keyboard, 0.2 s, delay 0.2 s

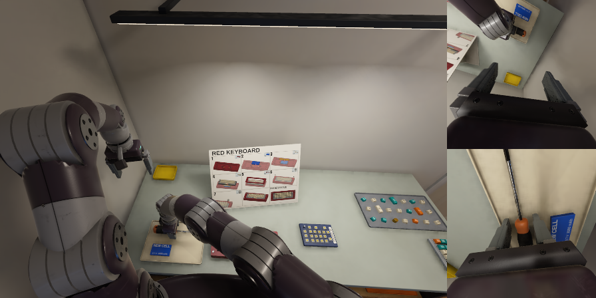R -215 887 368, -6 100 0, -6 0 -100, 46. L -300 544 427, 0 100 0, -99 0 -15, 94. Base. Head 4 45. Camera 1765, 0 71 70, 100 0 0

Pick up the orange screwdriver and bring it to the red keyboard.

R> x39
